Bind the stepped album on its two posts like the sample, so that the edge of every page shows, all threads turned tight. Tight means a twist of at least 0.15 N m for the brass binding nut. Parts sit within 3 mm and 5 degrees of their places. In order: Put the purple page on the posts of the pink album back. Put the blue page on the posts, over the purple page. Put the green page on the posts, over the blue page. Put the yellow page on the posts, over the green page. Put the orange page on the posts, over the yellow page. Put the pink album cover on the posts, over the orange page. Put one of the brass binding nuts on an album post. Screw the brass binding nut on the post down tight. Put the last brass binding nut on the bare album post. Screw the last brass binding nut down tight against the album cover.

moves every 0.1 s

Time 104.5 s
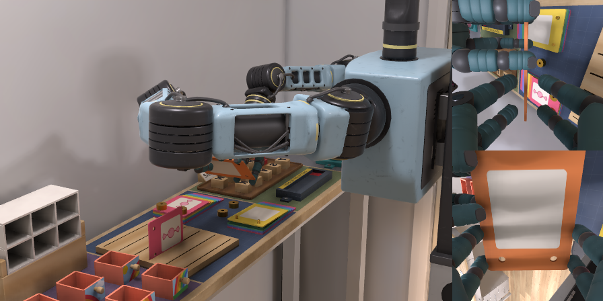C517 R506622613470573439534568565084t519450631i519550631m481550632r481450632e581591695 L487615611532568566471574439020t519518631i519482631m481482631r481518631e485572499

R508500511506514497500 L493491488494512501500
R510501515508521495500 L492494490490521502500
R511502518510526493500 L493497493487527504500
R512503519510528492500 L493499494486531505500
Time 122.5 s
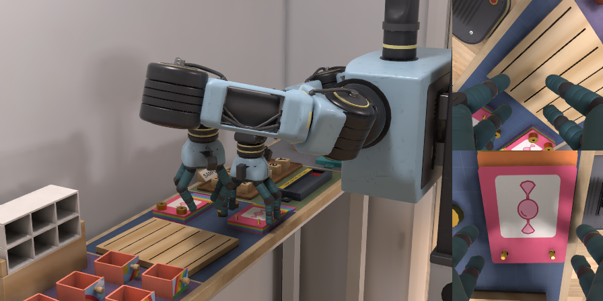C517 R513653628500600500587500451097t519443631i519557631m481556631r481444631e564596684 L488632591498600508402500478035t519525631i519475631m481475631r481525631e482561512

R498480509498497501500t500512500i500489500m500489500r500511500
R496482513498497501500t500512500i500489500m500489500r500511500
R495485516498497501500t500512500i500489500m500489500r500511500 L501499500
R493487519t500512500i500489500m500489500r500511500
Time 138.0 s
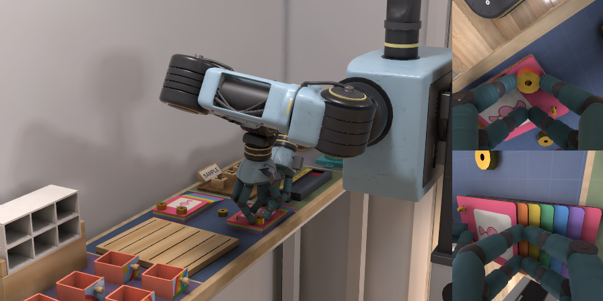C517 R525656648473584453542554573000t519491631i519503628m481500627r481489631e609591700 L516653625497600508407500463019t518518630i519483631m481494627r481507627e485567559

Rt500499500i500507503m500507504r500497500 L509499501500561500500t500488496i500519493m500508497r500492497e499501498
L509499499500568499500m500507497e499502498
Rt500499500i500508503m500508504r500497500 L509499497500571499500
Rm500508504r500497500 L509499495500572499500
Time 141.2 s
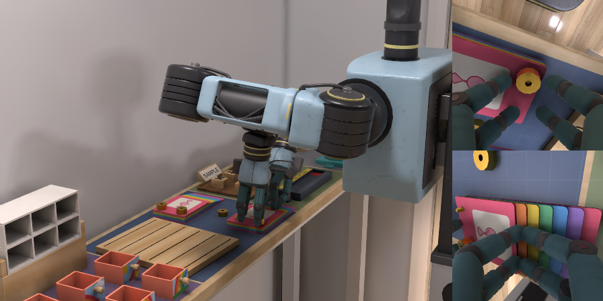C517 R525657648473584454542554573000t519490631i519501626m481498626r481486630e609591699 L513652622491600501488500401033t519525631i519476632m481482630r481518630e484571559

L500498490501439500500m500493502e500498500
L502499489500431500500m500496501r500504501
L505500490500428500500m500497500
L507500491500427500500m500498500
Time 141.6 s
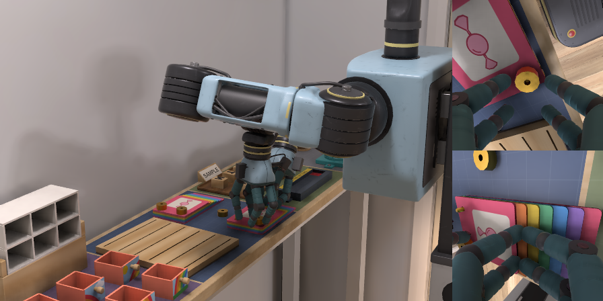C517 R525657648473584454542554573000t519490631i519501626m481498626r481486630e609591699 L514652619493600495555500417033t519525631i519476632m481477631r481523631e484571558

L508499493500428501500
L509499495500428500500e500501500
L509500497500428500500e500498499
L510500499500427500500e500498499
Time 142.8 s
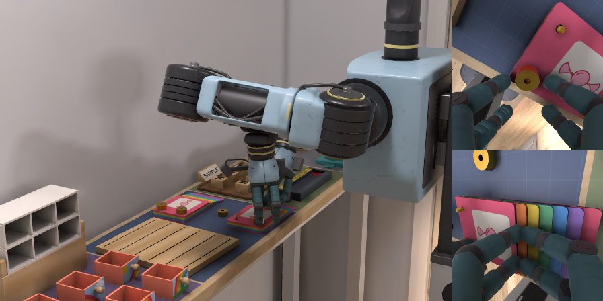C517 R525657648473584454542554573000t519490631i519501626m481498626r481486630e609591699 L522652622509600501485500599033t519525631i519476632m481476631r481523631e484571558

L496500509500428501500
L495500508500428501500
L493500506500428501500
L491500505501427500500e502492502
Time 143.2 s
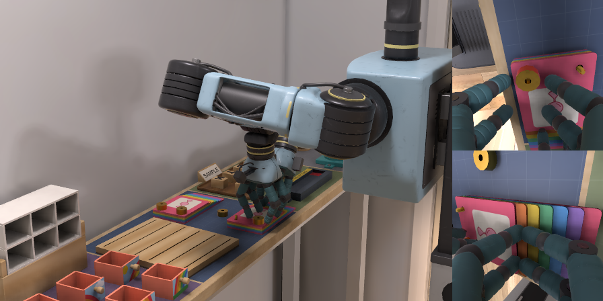C517 R525657648473584454542554573000t519490631i519501626m481498626r481486630e609591699 L520652625505600506421500562033t519525631i519476632m481476631r481523631e484569558

L490501502501427500500e502491502
L489501500501427500500
L489502498500429500500
L491502497500437500500
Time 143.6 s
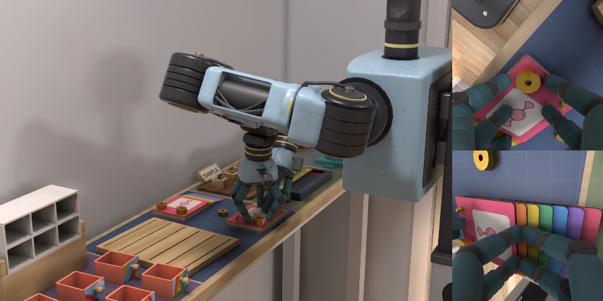C517 R525657648473584454542554573000t519490631i519501626m481498626r481486630e609591699 L516653625497600508405500470033t519525631i519476632m481476631r481523631e485566559

L493502497500449500500
L496502497500468500500
L498501498500484500500
hold
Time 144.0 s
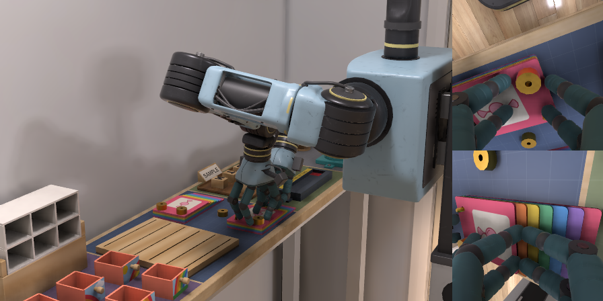C517 R525657648473584454542554573000t519490631i519501626m481498626r481486630e609591699 L515653625495600507422500437033t519525631i519476632m481476631r481523631e485566560

hold
hold
L500498499500501500500t500496500i500506499m500504500r500495500
L499497499500502500500
L499498499500502500500t500496500i500506500m500504500r500495500
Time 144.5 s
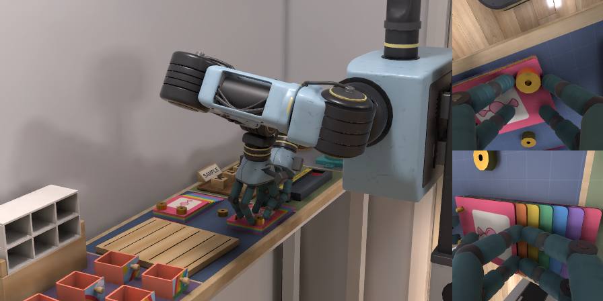C517 R525657648473584454542554573000t519490631i519501626m481498626r481486630e609591699 L515653625495600507422500438025t519521631i519480631m481479631r481520631e485566560

L500499499500503500500t500496500i500505500m500504500r500495500
L500500500500504500500t500496500i500501500m500504500
L501500500500508500500t500500501i500502500m500501500r500499500
L502500501500518500500t500496498i500509497m500506498r500494497
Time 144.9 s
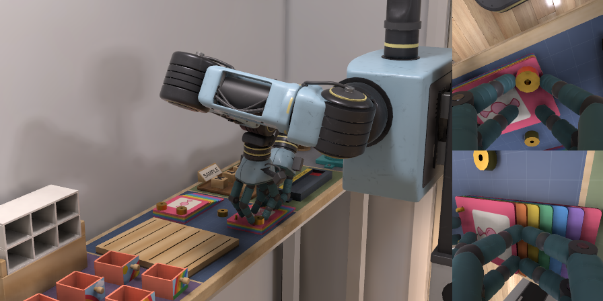C517 R525657648473584454542554573000t519490631i519501626m481498626r481486630e609591699 L515652625495600507418500443023t519519631i519481631m481482631r481516631e485566560

L504500501500532500500t500492497i500516495m500512496r500487495
L507500502500549500500t500489495i500519492m500515494r500484493
L508500501500561500500e499504499
L509500499500568499500t500488496i500519492m500508497r500492497e499504499
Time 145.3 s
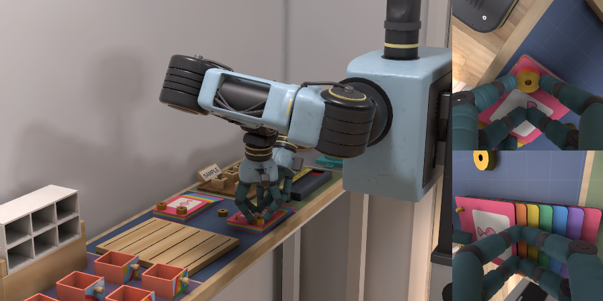C517 R525657648473584454542554573000t519490631i519501626m481498626r481486630e609591699 L517653626499600508400500498019t519518630i519483631m481493627r481505627e485567559

L509499497500571499500e498505497
L509499495500572499500e498505497
L508500493501573500500r500494497e498505497
L507500492501573500500
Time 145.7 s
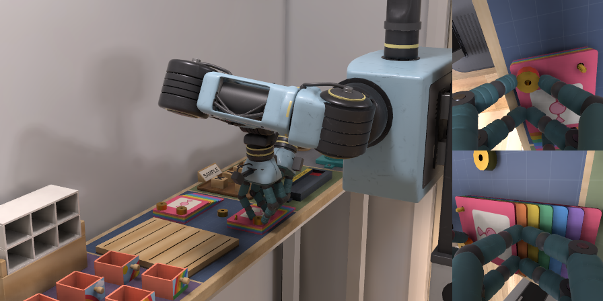C517 R525657648473584454542554573000t519490631i519501627m481498626r481485630e609591699 L521653624506600506433500574019t519518630i519483631m481493628r481505627e484569558

L505500490500573500500
L503499490500572500500
L501499489500572500500
L499500489500572500500
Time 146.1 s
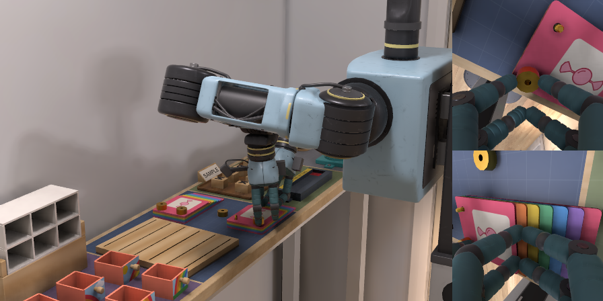C517 R525657648473584454542554573000t519490631i519501627m481498626r481486630e609591699 L522653621508600499513500599019t519518630i519483631m481493628r481505627e484571558

L496500490500573500500
L494500491500573500500
L492499492500573499500e501500502
L491500494500572500500e501498502
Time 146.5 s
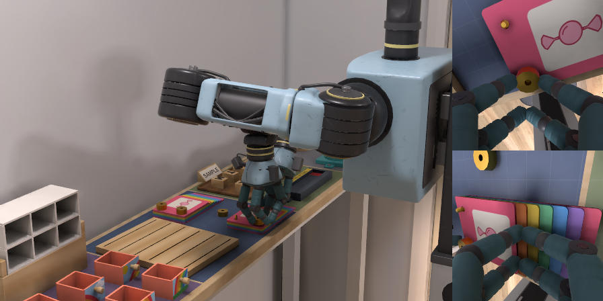C517 R525657648473584454542554573000t519490631i519501627m481498626r481486630e609591699 L520653617505600493584500554019t519518630i519483631m481493628r481505627e484572558

L490500496500572500500e501498502
L490500498500572500500e501499502
L490499500500573500500e501499502
L490499502500573500500e501496501
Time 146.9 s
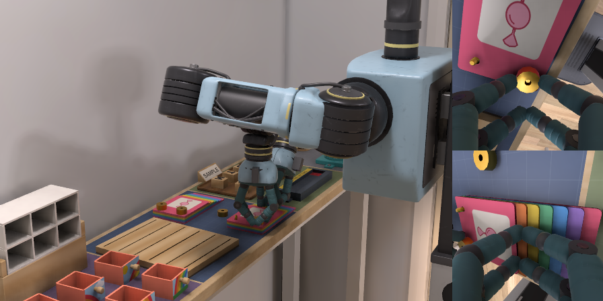C517 R525657648473584454542554573000t519490631i519501627m481498626r481486630e609591699 L516653617497600492596500472019t519518630i519483631m481493628r481505627e484571558

L491500505500573500500
L492500506500572500500
L494500508500572500500
L496500509500572500500
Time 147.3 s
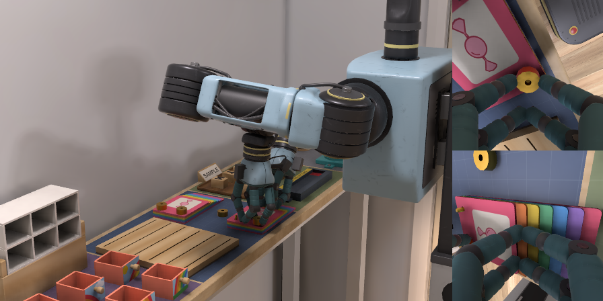C517 R525657648473584454542554573000t519490631i519501627m481498626r481486630e609591699 L513653620492600497541500409019t519518630i519483631m481493628r481505627e484570558

L498500509500571500500
L500500508500563500500
L501500507499551500500t500491497i500515495m500505498r500495498
L501500504499531500500t500497499i500505498m500502499r500498499
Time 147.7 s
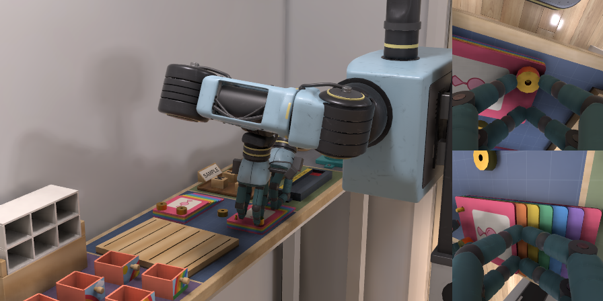C517 R525657648473584454542554573000t519490631i519501627m481498626r481486630e609591699 L513653623491600503471500404019t519518630i519483631m481493628r481505627e484571558

Lt500501500i500499500m500499500r500501500
L500500499500502500500t500503500i500497500m500497500r500503500
L500499498500496500500t500505500i500495500m500495500r500505500
L499499497500483500500t500506500i500494500m500489502r500513502
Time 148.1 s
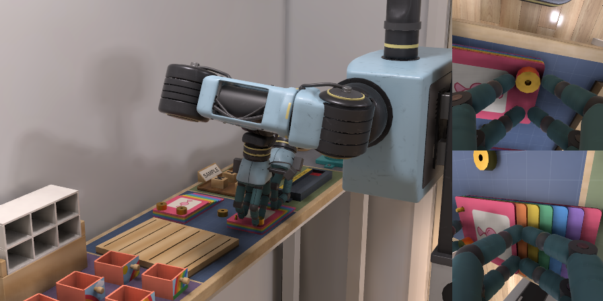C517 R525657648473584454542554573000t519490631i519501627m481498626r481486630e609591699 L513653623491600503467500406028t519522631i519479631m481489628r481509627e484571558

L499498495501469500500t500503500i500496500m500488502r500514503
L499498492501451500500m500490502r500512503e500496499
L501498490500439500500m500494502
L502499489500431500500m500496501r500504501
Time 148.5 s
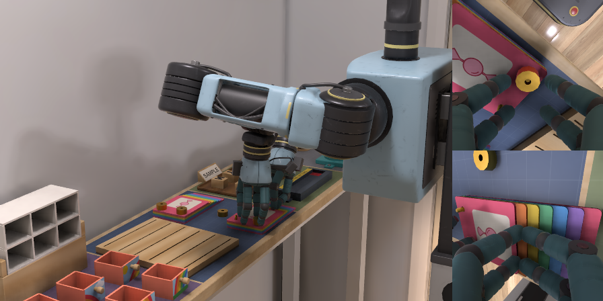C517 R525657648473584454542554573000t519490631i519501627m481498626r481486630e609591699 L513652620491600498525500403033t519525631i519476631m481478631r481522631e484570558

L504499490500428500500
L506500491500427500500r500502500
L508500493500427500500
L509500495500428500500
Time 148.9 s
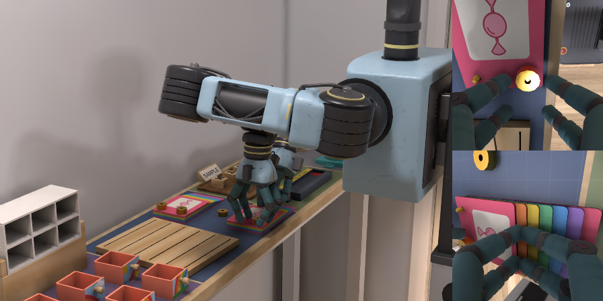C517 R525657648473584454542554573000t519490631i519501627m481498626r481486630e609591699 L515652618495600493585500447033t519525631i519476631m481476631r481524631e484571558

L510500497500428500500e500500500
L510500499500428500500
L510500501500427501500
L509500503500427501500
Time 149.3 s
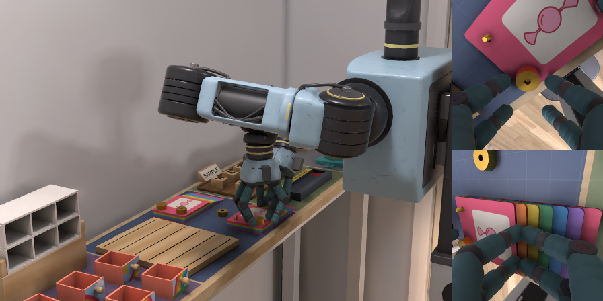C517 R525657648473584454542554573000t519490631i519501627m481498626r481486630e609591699 L519652617502600492595500530033t519525631i519476631m481476631r481524631e484571558

L508500505500428500500
L507500507500428500500
L505500508500428500500
L503500509500427500500e501495501
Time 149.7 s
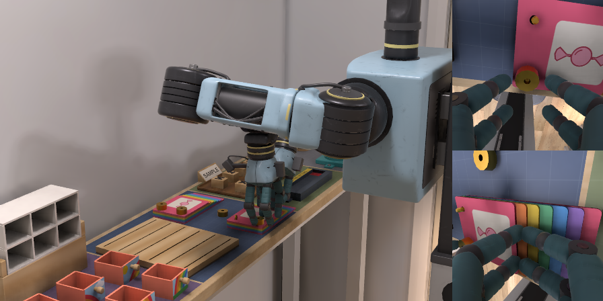C517 R525657648473584454542554573000t519490631i519501627m481498626r481486630e609591699 L521652620508600496539500592033t519525631i519476631m481476631r481524631e484571558

L500500509500427500500
L498500509500427500500
L496500509500428500500
L494500508500428501500
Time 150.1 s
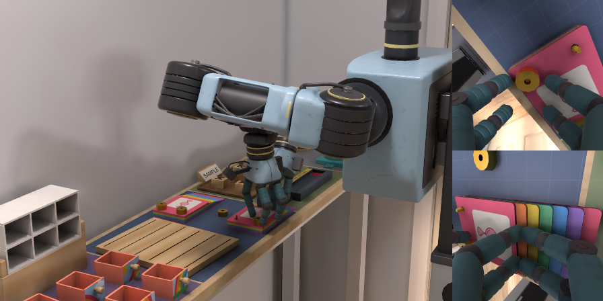C517 R525657648473584454542554573000t519490631i519501627m481498626r481486630e609591699 L521652623508600504455500589033t519525631i519476631m481476631r481524631e484569558

L493500507500428501500
L492500505500427501500
L490500502501427500500
L489501500501427500500e502493502
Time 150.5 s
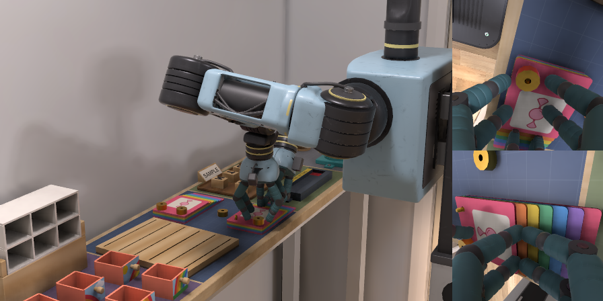C517 R525657648473584454542554573000t519490631i519501627m481498626r481486630e609591699 L518652626501600509401500513033t519525631i519476631m481476631r481524631e485567559

L489501498501429500500e503492503
L491502497500437500500
L493502497500449500500
L496502497500468500500
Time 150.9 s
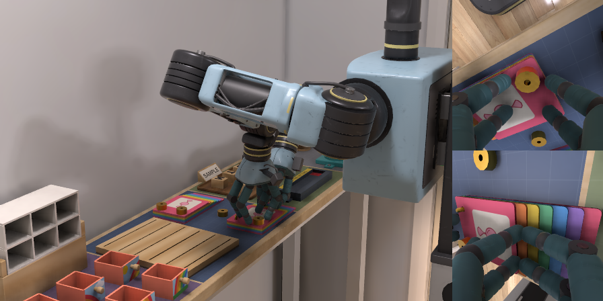C517 R525657648473584454542554573000t519490631i519501627m481498626r481486630e609591699 L515653625495600507417500445033t519525631i519476631m481476631r481524631e485565560

L498501498500484500500
hold
hold
hold
L501499500500501500500t500495500i500505500m500504500r500496500
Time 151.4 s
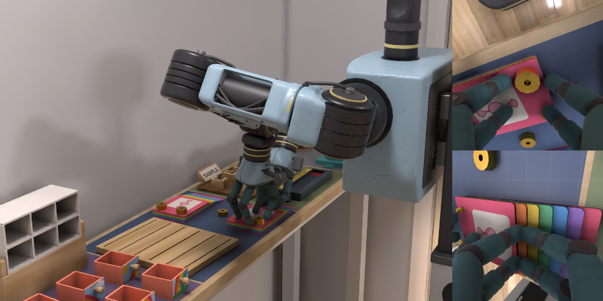C517 R525657648473584454542554573000t519490631i519501627m481498626r481486630e609591699 L514653625494600507422500438033t519524631i519476631m481476631r481524631e485565560

L501498500500502500500t500491500
Lt500496500i500505500m500504500r500496500
L500499499500503500500t500501500i500505500m500504500r500496500
L501499499500504500500i500504500m500504500r500496500
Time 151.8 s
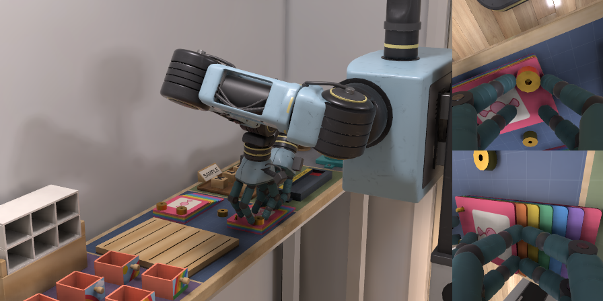C517 R525657648473584454542554573000t519490631i519501627m481498626r481486630e609591699 L515653625495600507420500440024t519521631i519481631m481481631r481519631e486565560

L501500500500508500500i500501500m500504500r500496500
L502500501500519500500t500495499i500506498m500504499r500496499
L504500501500532500500t500491497i500513495m500510496r500490496
L506500501500548500500t500488496i500519492m500515494r500485494
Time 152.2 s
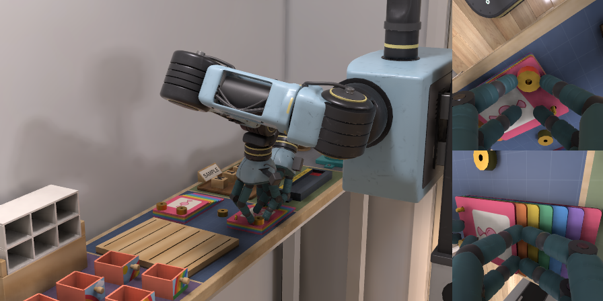C517 R525657648473584454542554573000t519490631i519501627m481498626r481486630e609591699 L516653625496600508407500462020t519519630i519483631m481488629r481512629e485566560

L508500501500561500500m500512495r500488495
L509500499500568499500t500489497i500519493m500508497r500492497
L510500497500571499500e498503497
L509500495500572499500
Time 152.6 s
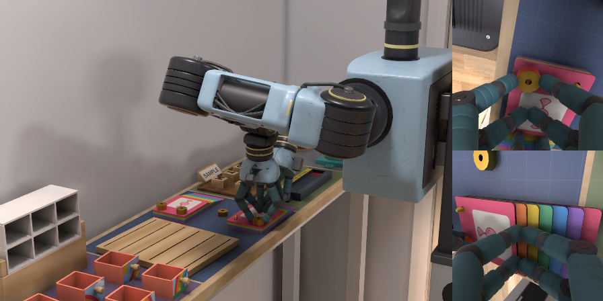C517 R525657648473584454542554573000t519490631i519501627m481498626r481486630e609591699 L519653625503600508405500530019t519518630i519483631m481494627r481506627e484568559

L508500493501573500500
L506500492501572500500
L505500491501572500500
L503500490500572500500
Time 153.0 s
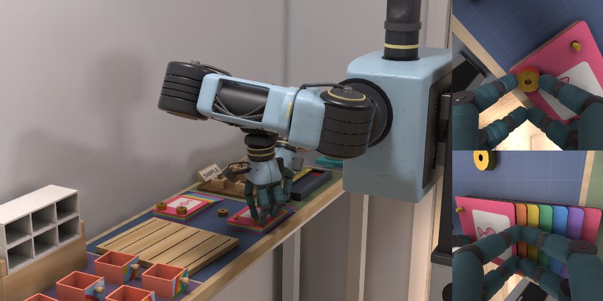C517 R525657648473584454542554573000t519490631i519501627m481498626r481486630e609591699 L522653622508600503471499596019t519518630i519483631m481494627r481506627e484570558

L501500490500573500500
L498500489500573500500
L497500490500572500500
L495500491500572500500e501499502
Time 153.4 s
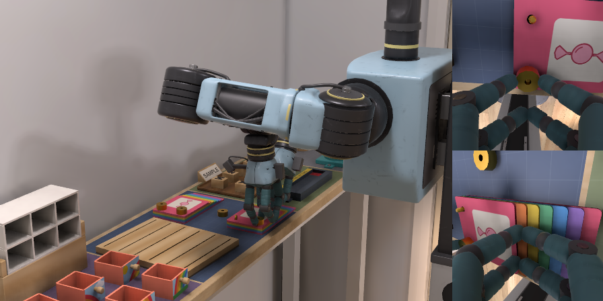C517 R525657648473584454542554573000t519490631i519501627m481498626r481486630e609591699 L521653619507600496554500584019t519518630i519483631m481494627r481506627e484571558

L493500493500572500500
L491500494500573500500
L490500496500573500500
L490500498500572500500
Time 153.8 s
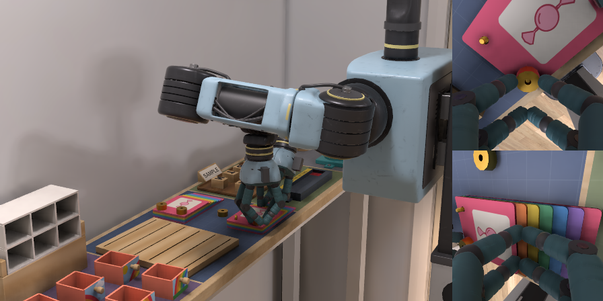C517 R525657648473584454542554573000t519490631i519501627m481498626r481486630e609591699 L518653617501600492599500514019t519518630i519483631m481494627r481506627e484571558

L490500501500572500500
L491500503500572500500
L491500505500573500500e501498502
L493500506500572500500e501497502
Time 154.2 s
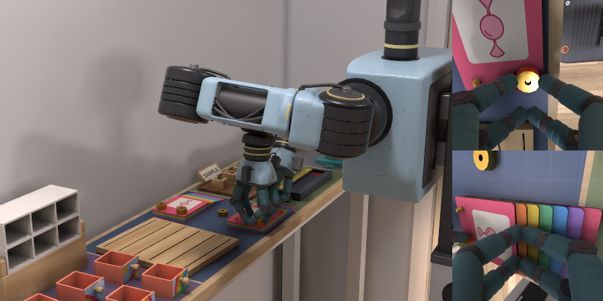C517 R525657648473584454542554573000t519490631i519501627m481498626r481486630e609591699 L515653618495600493582500443019t519518630i519483631m481494627r481506627e484571558

L494500508500572500500e501495501
L496500509500572500500
L498500509500571500500
L500500508500563500500
